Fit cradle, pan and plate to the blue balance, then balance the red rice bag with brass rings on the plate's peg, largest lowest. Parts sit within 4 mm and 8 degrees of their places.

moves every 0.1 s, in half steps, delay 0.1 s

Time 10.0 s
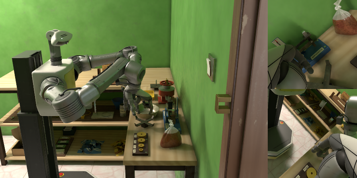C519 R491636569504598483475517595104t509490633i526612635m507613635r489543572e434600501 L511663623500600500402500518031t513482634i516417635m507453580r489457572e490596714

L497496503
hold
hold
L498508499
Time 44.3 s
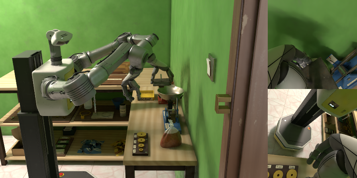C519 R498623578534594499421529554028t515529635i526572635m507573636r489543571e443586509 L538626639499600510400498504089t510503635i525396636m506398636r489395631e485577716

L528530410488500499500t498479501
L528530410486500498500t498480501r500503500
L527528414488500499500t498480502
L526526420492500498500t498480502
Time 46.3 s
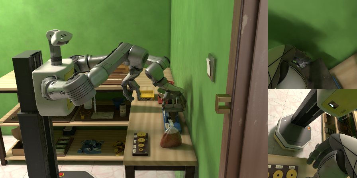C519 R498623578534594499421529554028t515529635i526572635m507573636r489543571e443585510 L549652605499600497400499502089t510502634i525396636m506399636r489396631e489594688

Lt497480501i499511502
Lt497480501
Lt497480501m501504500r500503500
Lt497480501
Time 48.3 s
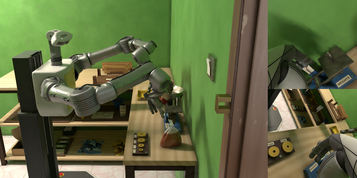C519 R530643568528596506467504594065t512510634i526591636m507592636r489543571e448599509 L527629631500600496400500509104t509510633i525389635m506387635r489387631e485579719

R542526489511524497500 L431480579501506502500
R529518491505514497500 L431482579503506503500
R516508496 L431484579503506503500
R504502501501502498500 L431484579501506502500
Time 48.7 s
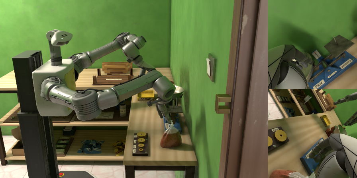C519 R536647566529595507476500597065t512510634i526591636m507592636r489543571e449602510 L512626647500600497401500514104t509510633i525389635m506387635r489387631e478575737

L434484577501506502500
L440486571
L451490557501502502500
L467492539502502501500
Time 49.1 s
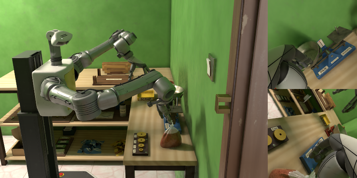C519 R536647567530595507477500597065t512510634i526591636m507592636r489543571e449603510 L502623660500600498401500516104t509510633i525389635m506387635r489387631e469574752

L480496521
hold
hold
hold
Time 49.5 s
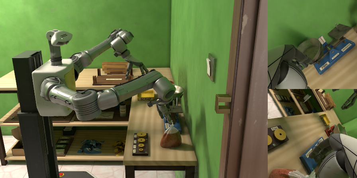C519 R536647567530595507477500597065t512510634i526591636m507592636r489543571e449603510 L499623662500600498401500516104t509510633i525389635m506387635r489387631e468573755

hold
hold
R498496506 L499498504
Re507492506
hold
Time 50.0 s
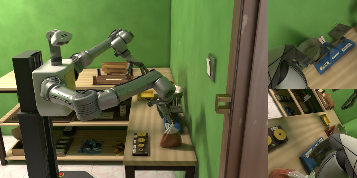C519 R536647567530595507477500597065t512510634i526591636m507592636r489543571e449602510 L500623662500600499401500516104t509510633i525389635m506387635r489387631e468573755

R498496501
hold
hold
R501506502500498500500
R505520503500494500500
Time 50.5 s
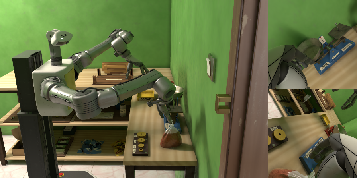C519 R537648567530595508475500597065t512510634i526591636m507592636r489543571e449602510 L499623662500600498401500516104t509510633i525389635m506387635r489387631e468573755

R512540503500490500500
R517556505500486500500
R517556505500488500500
R513544506
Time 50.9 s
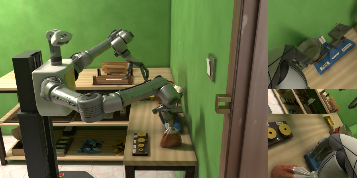C519 R540659568529595511468499595065t512510634i526591636m507592636r489543571e455608514 L500623662500600498401500516104t509510633i525389635m506387635r489387631e468573755

R509538505 L495498503
R509534506499500498500
R507540504
R508542502
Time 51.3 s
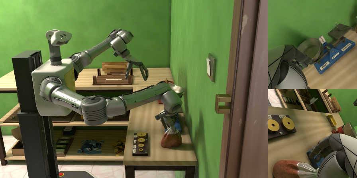C519 R542664569531595511467500594065t512510634i526591636m507592636r489544567e456612515 L499623663500600498401500516104t509510633i525389635m506387635r489387631e468573755

R506534500
hold
hold
Rr501500504
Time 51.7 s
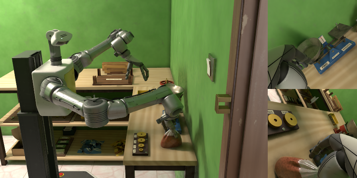C519 R543669569529595510467500594065t512510634i526591636m507592636r489543571e457614516 L500623663499600498401500516104t509510633i525389635m506387635r489387631e468573755

hold
hold
hold
hold
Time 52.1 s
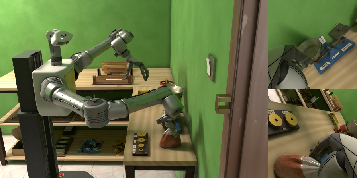C519 R543669569529595510467500594065t512510634i526591636m507592636r490543574e457614516 L499623663500600498401500516104t509510633i525389635m506387635r489387631e467573755

Rr499500499
R498498501
Rt500502500i500499500m500498500r499500498
Rt501506501i500495500m500495500
Rr500500499
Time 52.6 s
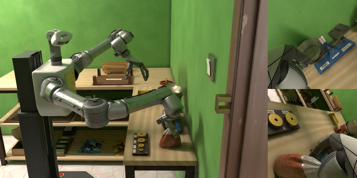C519 R543669569529595510467500594059t512513634i526589636m507589636r489543572e457614516 L499623663500600498401500516104t509510633i525389635m506387635r489387631e467573755

Rt501505500i500495500m500495500
Rt501503500i500495500m500494500
Rt501503500i500495500m500494500
Rt501504500i500495500m500494500
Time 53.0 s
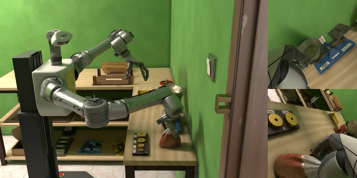C519 R543669569529595510467500594049t513517634i526583636m506582636r489544572e457614516 L499623663500600498401500516104t509510633i525389635m506387635r489387631e467573755

Rt501504500i500495500m500494500
Rt500499500i500494500m500494500
Rt500502499i500498499m500499499
Rt501509498i499497499m500498498r500500498
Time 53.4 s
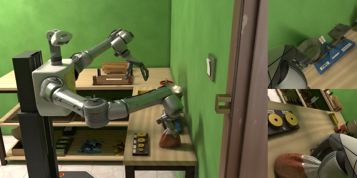C519 R543669569529595510467500594045t513517634i526579635m506578635r489543572e457614516 L499623663500600498401500516104t509510633i525389635m506387635r489387631e467573755

Rt501516498i499497499m500496498r500500497
R498496501t501516497i499494499m500494498r500500497
R498486501t501515498i499493499m500493499r500500497e505490503
R497470503t501514498i499492499r500500497
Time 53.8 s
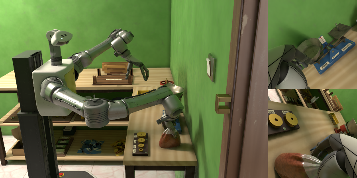C519 R543668569529595510467500594041t514522634i526579635m507578635r489544568e457613516 L499623663500600498401500516104t509510633i525389635m506387635r489387631e467573755

R499446512t500513498i499491499m500493499r500500497
R500424525500502500500t500513498i499491499m500493498r500501497
R501410535500504500500t500510498i500493499m500494499r500501497
R501406542500508500500t500507499i500496500m500495500r500501497e512456516
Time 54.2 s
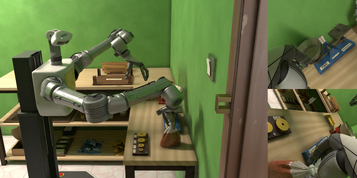C519 R544651574530595509469500595017t516536632i525569634m507569633r489545564e458607517 L499623663500600499401500516104t509510633i525389635m506387635r489387631e468573755

R501406544500510500500t500506499i500496500m500495500r500501497e514452518
R500436529t499505499i500496499m500496499r500501497
R499476510500502500500t499504499i500496499m500496499r500501498
Rt498492503i501503501m500502502r500498510
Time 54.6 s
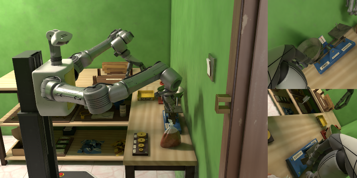C519 R544640579530595508473500596007t517541631i525565633m507564633r489546561e459600519 L499623663500600498401500516104t509510633i525389635m506387635r489387631e467573755

R498500499t499494503i501501502m500500502
Rt499496503m500499502
Rt500502501i500497501m500496501
Rt501504500i500495500m500496500
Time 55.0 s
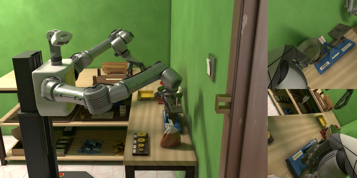C519 R544640579530595508473500596011t516536634i526565636m507562636r489543571e459600519 L499623663500600498401500516104t509510633i525389635m506387635r489387631e467573755

Rt501505500i500495500m500495500
Rt501505500i500494500m500495500
Ri500495500m500495500
Rt500499500i499500500m500503500
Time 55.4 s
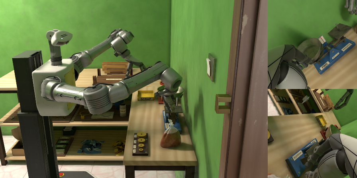C519 R544640579530595508473500596001t517541634i526559636m507557636r489543572e459600519 L499623663500600498401500516104t509510633i525389635m506387635r489387631e467573755

R498496501t499494500i500506500m500508500
Rt499491500i500511500m500512500
R498494501t498489500i500512500m500512500
Rt498489500i500512500m500512500
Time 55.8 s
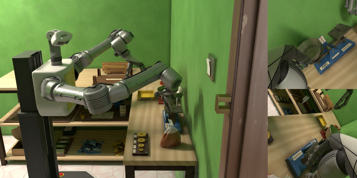C519 R544640579530595508473500596019t516533634i526568636m507568635r489543572e459600519 L499623663500600498401500516104t509510633i525389635m506387635r489387631e467573755

R497496497t498489500i500511500m500511500
R496498493t498489500i500511500m500511500
R495504486498496508500t498489500i500511500m500511500
R497512479496492515500t498489500i500511500m500511500
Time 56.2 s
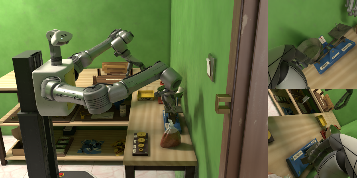C519 R543640577528596508472500596047t513519634i525583636m507583635r489543572e459600519 L499623663500600498401500516104t509510633i525389635m506387635r489387631e467573755

R499518475492488521500t498489500i500511500m500511500
R497522472492488523500
R496520478493490519500
R496514484494494513500
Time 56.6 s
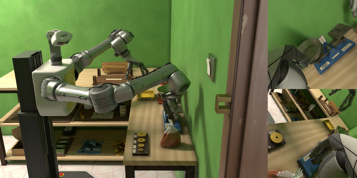C519 R543646570511599505464499593068t512509634i525593636m507593635r489543572e465601525 L500623663500600498401500516104t509510633i525389635m506387635r489387631e467573755

R496506491
hold
hold
hold
hold
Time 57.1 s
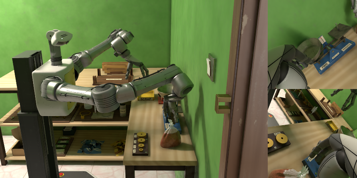C519 R543646570510599504463500593069t512508634i525593636m507593635r489543572e466602527 L499623663500600498401500516104t509510633i525389635m506387635r489387631e467573755

hold
hold
R498498499
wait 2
R496510501500498500500
R496526501500496500500
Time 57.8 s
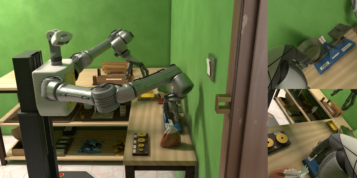C519 R543647569510599504463500593069t512508634i525593636m507593635r489543572e467602527 L499623663500600498401500516104t509510633i525389635m506387635r489387631e467573755

R498548501500496500500
R500562500500494500500e511528511
R498560499
R498550501
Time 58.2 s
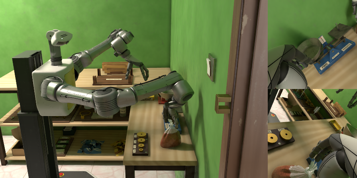C519 R543658569509599505460499592069t512508634i525593636m507593635r489543572e467608527 L499623663500600498401500516104t509510633i525389635m506387635r489387631e467573755

R496542501
R496538501
R498532501
R498526501498498499500
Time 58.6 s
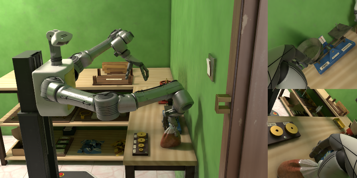C519 R543669569509599505460499592069t512508634i525593636m507593635r489543572e467613527 L499623663500600498401500516104t509510633i525389635m506387635r489387631e467573755

R498512501
hold
hold
Ri500499500m500498500
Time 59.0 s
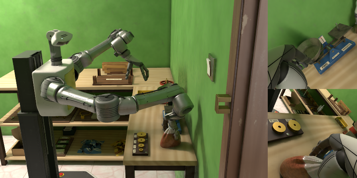C519 R543670569509599504459500591068t512508634i525593636m507593635r489543571e468614527 L499623663500600498401500516104t509510633i525389635m506387635r489387631e467573755

Rt501503500i500496500m500495500
hold
Ri500496500m500495500
Rt501503500i500496500m500495500
Rt501503500i500495500m500495500
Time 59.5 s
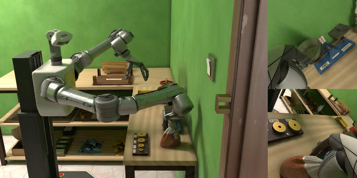C519 R543670569509599504459500591060t512512634i525588636m507587635r489543571e468614527 L499623663500600498401500516104t509510633i525389635m506387635r489387631e467573755

Rt501503500i500495500m500495500
Rt501504500i500495500m500495500
Rt501504500i500495500m500498500
Rt501504500i500495500m500501500
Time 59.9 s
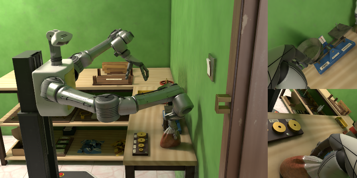C519 R543670569509599504459500591051t513515634i525583636m507582636r489543571e468614527 L499623663500600498401500516104t509510633i525389635m506387635r489387631e467573755

Rt501505500i500494500
Ri500499500m500501500
Rt500507499i500496499m500495499r500500499
Rt501515497i499492498m500491498r500500497
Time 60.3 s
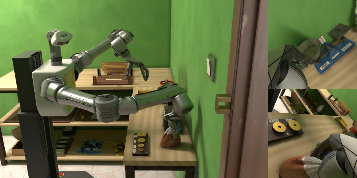C519 R543670569509599504459500591047t513518634i526580636m507582635r489543571e468614527 L499623663500600498401500516104t509510633i525389635m506387635r489387631e467573755

Rt501522495i499488497m500488497
R498498501t501521496m500491498r500500497
R498496501t501521496i499487498m500490498r500500497
R498486501t501521496m499490498r500500497
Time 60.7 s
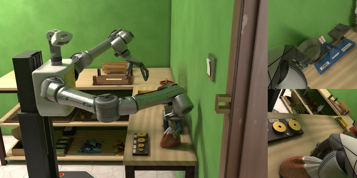C519 R543671569509599504459500591040t514522634i526578635m507579635r489543567e468614527 L499623663500600498401500516104t509510633i525389635m506387635r489387631e467573755

R497472503t501520496r500501497
R498452508t501520495r500501497e504476507 Le502502499
R498434514501502498500t501520495r500501497e506464508
R500414525500506500500t501520495m500492497r500501497
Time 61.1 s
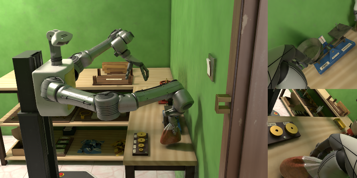C519 R543662570510599504459500591037t514523634i526576635m506577635r489544564e467608527 L499623663500600499401500516104t509510633i525389635m506387635r489387631e467573755

R501402535500508500500t500519496i498489497r500501497
R503396544500510500500t500518496
R502398546500512500500t500518496r500501498e509454521
R502398546500512500500t500518496r500501499e510452525
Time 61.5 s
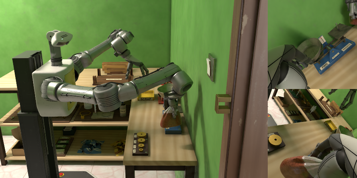C519 R544640579510599503466500594036t514523634i525576635m507576635r489546561e468599530 L499623663499600498401500516104t509510633i525389635m506387635r489387631e467573755

R502398546500512500500t500519496e514450533
R502400546500512500500t500519496e510454534
R501400550500512500500t500519496i499490498e512450539
R503408559500514500500t499518496
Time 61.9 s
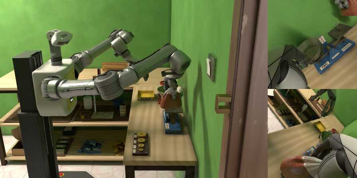C519 R545616591510600502477500597036t514524634i525576635m507576634r489546560e470587536 L499623663500600499401500516104t509510633i525389635m506387635r489387631e467573755

R504422571501514498500t499518496
R505448588501514498500t499518496
R508476602500514500500t499518496e521486553
R509500606500514500500t499518495e523492554
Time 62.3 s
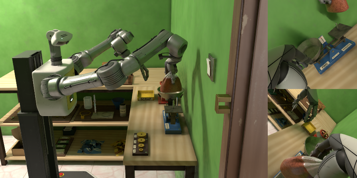C519 R546608608510600501486501599036t514524634i525576635m507576634r489546560e474581546 L499623663500600499401500516104t509510633i525389635m506387635r489387631e467573755

R509516606501512498500t499518495m500493498e523500552
R507524605502512499500t499518495e525506552
R507524603502512499500t498518496e524508556
R507524603501512498500t498518496e523508562
